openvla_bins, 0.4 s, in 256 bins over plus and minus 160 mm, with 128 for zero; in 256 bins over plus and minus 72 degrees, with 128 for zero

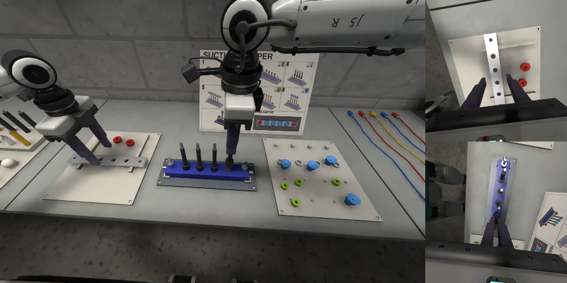R 48 13 401, 0 68 73, 7 -73 68, 10. L -355 35 493, 0 68 74, 6 -74 67, 60. Base. Head 3 47. Camera 445, 0 -68 -74

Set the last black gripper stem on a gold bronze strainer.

128 129 129 128 128 128 1 128 128 128 128 128 128 119 128 128 128 128 128
